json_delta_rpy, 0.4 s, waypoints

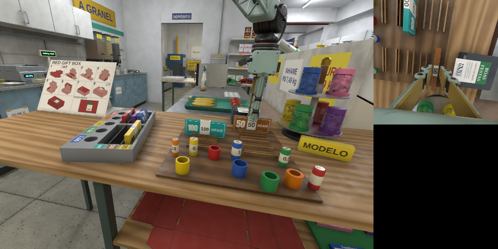R 898 -624 85, 0 0 -100, 100 0 0, 26. Camera 189 -479 275, 92 17 -34, 20 -98 4

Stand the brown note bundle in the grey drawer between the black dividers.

{"arm": {"position": {"x": -0.1, "y": 0.0, "z": 0.0}, "grip": 0.00}}
